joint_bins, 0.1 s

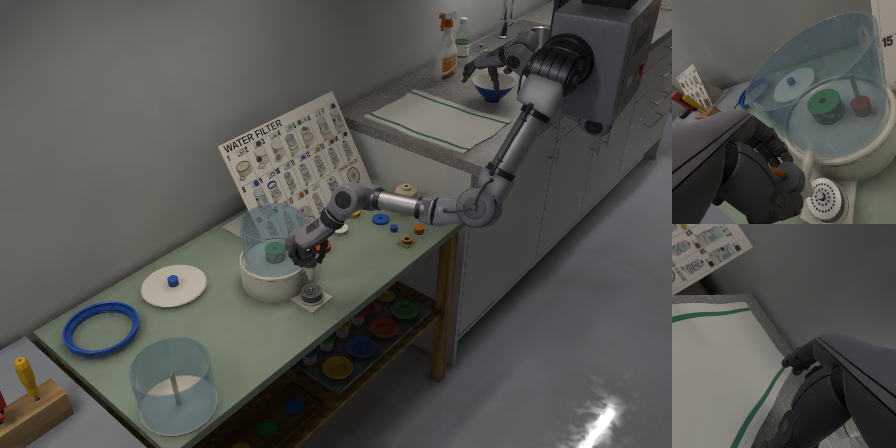R joints -5 15 133 0 -80 0, 443 -351 315, 19 -25 -95, 98 7 18, 96, tips 15 -12 123, 26 105 124, 5 106 125, -16 106 122, -40 102 103. L joints 8 30 78 8 -57 40, 502 556 141, 0 0 -100, -78 -62 0, 32, tips 15 -24 124, 23 -70 125, 5 -71 126, -12 -41 58, -27 -38 52. Torso joints 561. Base. Camera -387 1679 1245, 48 -67 -57, -82 -56 -3

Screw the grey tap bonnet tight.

128 128 128 128 128 128 255 128 128 128 128 128 128 128 128 128 128 128 128 128 128 128 139 119 116 105 110 164 88 128 128 128 128 128 128 128 128 128 128 128 128 128 128 128 128 128 128 128
